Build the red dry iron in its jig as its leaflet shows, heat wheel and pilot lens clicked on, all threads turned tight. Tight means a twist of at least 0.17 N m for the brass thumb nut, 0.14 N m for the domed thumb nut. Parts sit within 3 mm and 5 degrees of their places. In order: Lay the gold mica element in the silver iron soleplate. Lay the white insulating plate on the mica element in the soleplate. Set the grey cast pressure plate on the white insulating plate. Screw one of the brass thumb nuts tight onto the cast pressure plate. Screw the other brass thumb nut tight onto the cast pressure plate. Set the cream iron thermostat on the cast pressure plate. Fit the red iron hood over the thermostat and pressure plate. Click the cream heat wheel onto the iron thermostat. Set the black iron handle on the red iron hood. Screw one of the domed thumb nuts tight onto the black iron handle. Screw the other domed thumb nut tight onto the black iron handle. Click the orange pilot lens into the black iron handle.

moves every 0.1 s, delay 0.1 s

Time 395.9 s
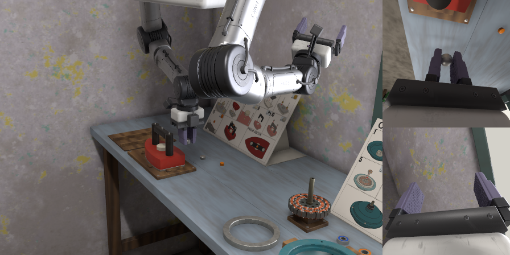C520 R587544567545438564586511450094e514554478 L496641609500600500587500548020e465569680

L468482544
L466489546500499501500
L467495546
L469498542
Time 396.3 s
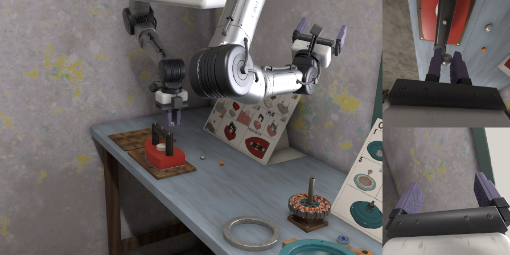C520 R587544567545438564586512450094e514554478 L481633630499600500587501549020e446551698

L473499538e472467516
L479503530e481476510
L485508522e488486505
L492511510e495496501
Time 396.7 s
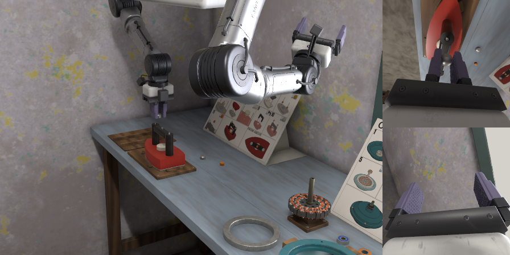C520 R587544567545438564586512450094e514554478 L471634645499600500587501549020e437540703

L497509503e500502499
L500505500e501502499
L500502500e501501499
hold
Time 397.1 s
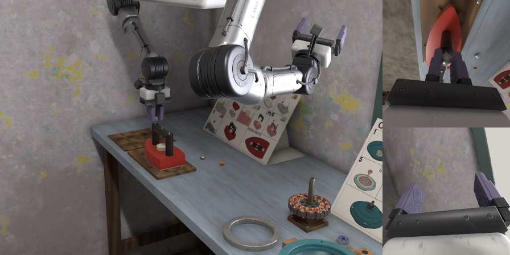C520 R587544567545438564586512450094e513554478 L469637647499600500587501549020e437541702

hold
L500502500
L500504500
L500505500500500499500
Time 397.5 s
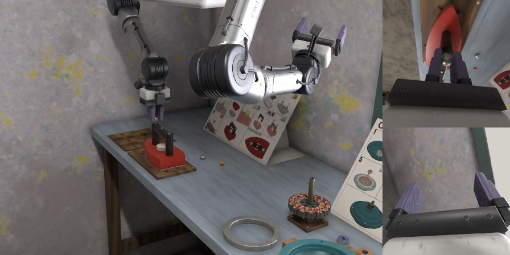C520 R587544567546438564586512450094e514554478 L469637647499600500587501549020e437541702

L500505500
L500505500
L501504500
L501503500
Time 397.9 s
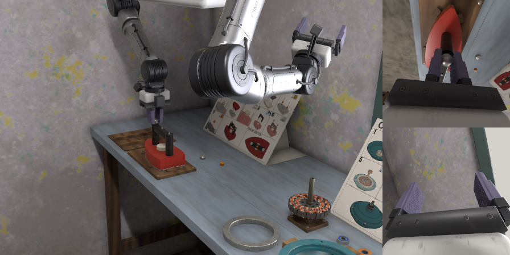C520 R587544567546438564586512450094e513554478 L469640647500600500587500549020e438542701

L500502500
hold
hold
L500500500
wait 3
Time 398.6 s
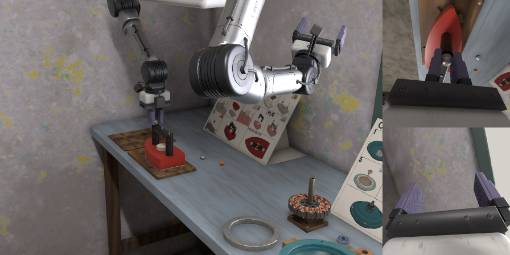C520 R587544567546438564586512450094e514554478 L469640647500600500587500549020e438542701

L500500500500500500510
L500500500500500500506
hold
hold
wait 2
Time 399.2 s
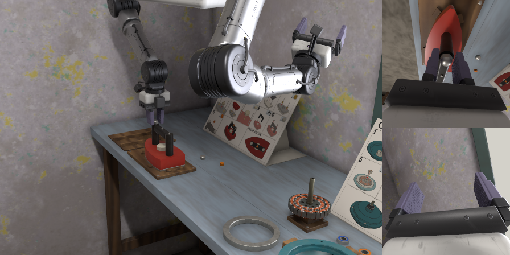C520 R587544567546438564586512450094e514554478 L469640647500600500587500549026e438542701

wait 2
L502501490
L505502482
L509502487
L509501501
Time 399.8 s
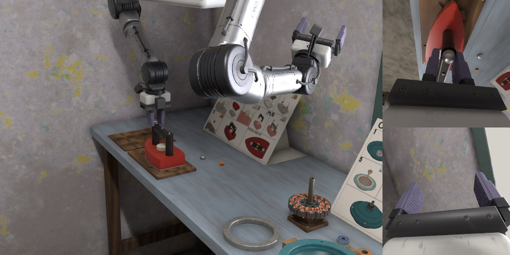C520 R587544567546438564586512450094e513554478 L471641643500600500587500549026e440546700

L497501521
L485500531
L482500525
L488500505
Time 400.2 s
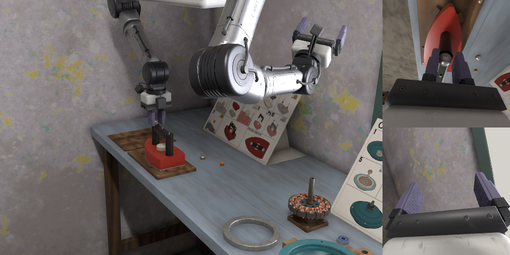C520 R587544567546438564586512450094e514554478 L469641648500600500587500549026e437542702

L502500480
L515500468e518522492
L517500476
L512500495
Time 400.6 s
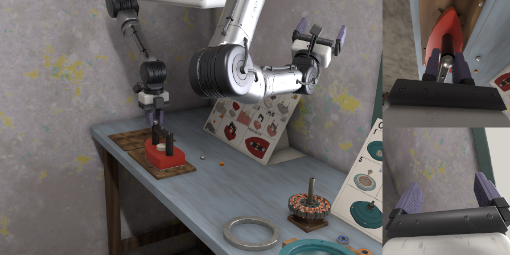C520 R587544567546438564586512450094e513554478 L471641643500600500587500549026e440546700

L498500520
L485500532
L482500525
L488500505
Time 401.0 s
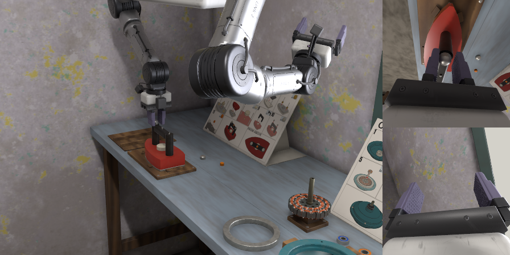C520 R587544567545438564586512450094e514554478 L468641650500600500587500549026e436540702

L502500480
L515500468
L517500476
L512500495
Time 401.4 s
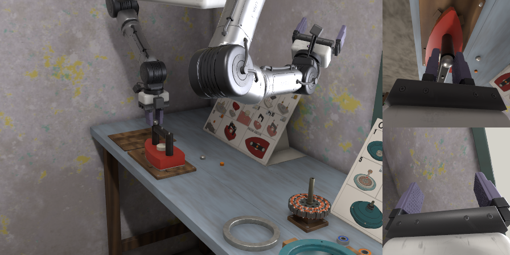C520 R587544567546438564586512450094e513554478 L470641645500600501587500549026e437544700

L498500520e499488508
L486500532
L483500524
L488500505
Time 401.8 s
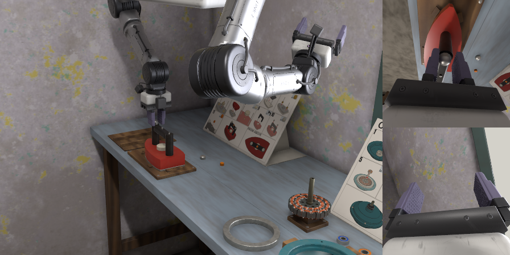C520 R587544567546438564586512450094e514554478 L468641650500600500587500549026e436540702

L502500480
L514500468
L517500475
L512500495
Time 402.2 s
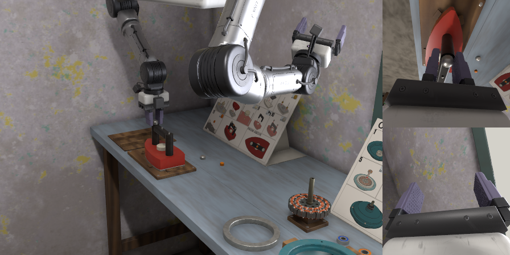C520 R587544567546438564586512450094e513554478 L470641645500600501587499549026e438544700

L498500520
L486500532
L482500525e487482507
L488500505
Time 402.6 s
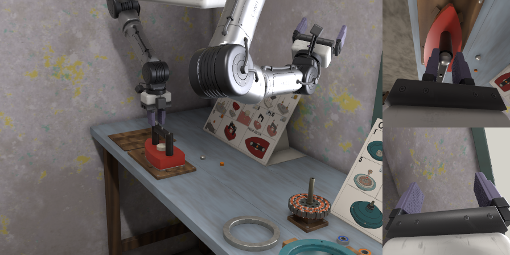C520 R587544567546438564586512450094e514554478 L469641648500600500587501549026e437542701

L502500480
L514500468
L517500475
L512500495
